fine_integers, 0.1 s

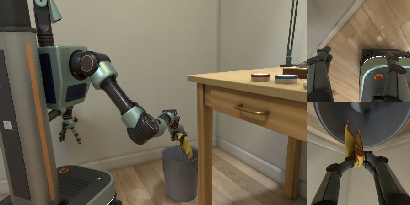R 533 -434 366, 66 -1 -75, -9 99 -9, 0, tips 0 -8 146, 12 4 147, -12 4 147. L 328 237 345, 0 0 -100, 0 -100 0, 126, tips 0 75 145, 12 -74 147, -12 -74 147. Camera -653 -830 855, 88 42 -21, 42 -91 -5
53266,-43400,36643,-1546,24124,-726,0,0,-830,14550,1151,444,14664,-1152,386,14704,32848,23715,34455,-31402,-2,37,12610,0,7515,14544,1152,-7409,14653,-1152,-7409,14653

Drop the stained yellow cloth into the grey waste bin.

53308,-43366,34673,-1551,24123,-726,59,0,2511,12302,1152,-2124,13100,-1152,-2382,13030,32882,23793,32491,-31405,-3,15,12610,0,7516,14543,1152,-7410,14652,-1151,-7410,14652
